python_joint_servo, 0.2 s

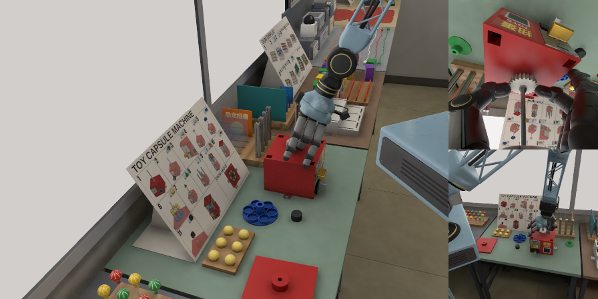R joints 21 53 31 123 -52 -1 -106, 616 162 145, 16 41 -90, -91 41 3, 44, tips 0 -35 159, 30 95 176, 0 32 160, -30 95 176. Torso joints 696. Camera -342 672 785, 82 -24 -52, -32 -94 -7
arm.servo_j([0.369, 0.928, 0.536, 2.148, -0.916, -0.009, -1.858])
arm.gripper.move(0.044)
arm.move_thumb(0.000, -0.035, 0.159)
arm.move_index(0.030, 0.095, 0.176)
arm.move_middle(0.000, 0.032, 0.160)
arm.move_ring(-0.030, 0.095, 0.176)
torso.move(0.696)

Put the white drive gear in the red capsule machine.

arm.servo_j([0.360, 0.936, 0.521, 2.145, -0.919, -0.021, -1.860])
arm.gripper.move(0.029)
arm.move_thumb(0.000, -0.017, 0.151)
arm.move_middle(0.000, 0.007, 0.148)
